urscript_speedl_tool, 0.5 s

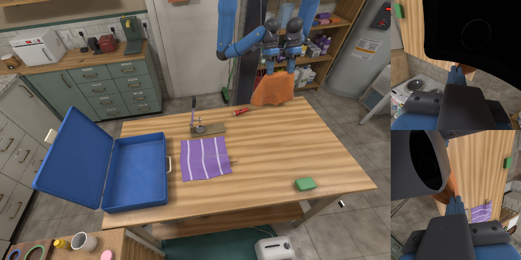R 364 577 892, 6 92 -39, 12 -39 -91, 3. L 485 588 909, 5 92 -40, -12 40 91, 2. Base. Camera 837, -6 75 65, 100 8 0

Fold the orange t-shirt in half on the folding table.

speedl(in_tool([0.003, 0.039, 0.046, 0.05, -0.01, 0.00]), a=5) # right
rq_move(252) # right
speedl(in_tool([-0.002, -0.036, 0.046, -0.05, 0.01, 0.00]), a=5) # left
rq_move(254) # left
set_base([0.000, 0.000, 0.000])
